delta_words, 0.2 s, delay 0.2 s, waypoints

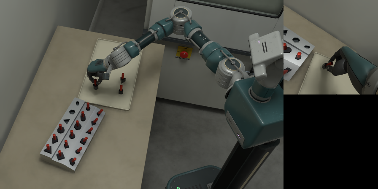R -80 1306 1073, 0 100 0, -93 0 36, 0, tips 15 36 124, 16 59 125, 7 44 66, -10 41 59, -22 41 53. Base. Camera 2213, 8 79 61, 100 -10 0

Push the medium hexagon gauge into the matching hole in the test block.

R left 59 up 14 near 87 ccw 9 close 1t501506498i501495499m500500500r500500501l500500500 B499500500
